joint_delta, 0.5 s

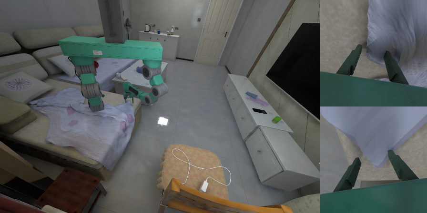R joints -40 -40 62 69 29 -105 79, 306 -1 450, 10 -1 -99, 11 99 0, 75. L joints 20 -40 38 96 29 -107 73, 304 367 447, 7 12 -99, -86 52 0, 60. Torso joints 2. Base. Camera -870 -169 1334, 77 -15 -63, -12 -99 9

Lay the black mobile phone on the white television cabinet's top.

R501508487491490522490460 L503507491488491519490460 B500500500
